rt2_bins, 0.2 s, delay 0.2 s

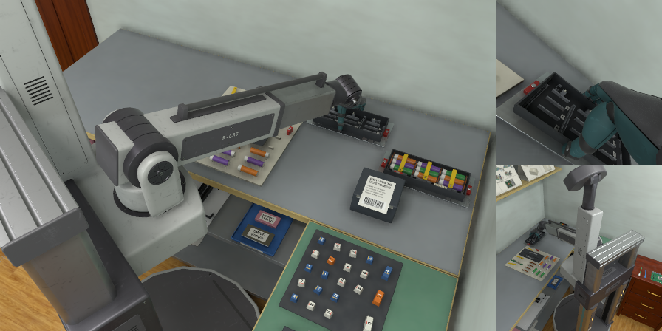R 781 68 26, 0 1 -100, 90 43 0, 91, tips 11 -1 123, 19 106 117, 3 104 123, -13 106 118, -28 98 100. Base. Camera -152 -659 1030, 40 55 -73, 79 -61 -2

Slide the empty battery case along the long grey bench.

0 112 120 128 128 128 128 46 128 128 128 128 128 128 128 128 128 128 128 128 128 128 128 128 128 128
